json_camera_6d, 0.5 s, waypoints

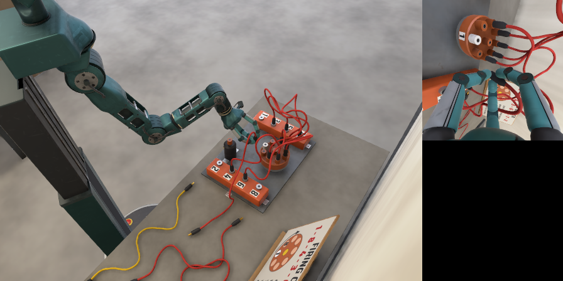R 166 -10 1274, 72 67 16, 24 -2 -97, 13, tips 0 -12 152, 14 8 152, -14 8 152. Base. Camera 1180, -8 -64 -77
{"arm": {"position": [0.166, -0.010, 1.274], "rotation": [0.651, -0.738, 0.178, 0.237, -0.025, -0.971], "gripper": 0.013, "thumb": [0.000, -0.012, 0.152], "index": [0.014, 0.008, 0.152], "middle": [-0.014, 0.008, 0.152]}, "base": [0.000, 0.000, 0.000]}

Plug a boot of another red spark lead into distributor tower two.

{"arm": {"position": [0.203, 0.005, 1.294], "rotation": [0.647, -0.732, 0.216, 0.246, -0.068, -0.967], "gripper": 0.000, "thumb": [0.000, -0.011, 0.152], "index": [0.001, 0.002, 0.145], "middle": [-0.002, 0.002, 0.146]}, "base": [0.000, 0.000, 0.000]}
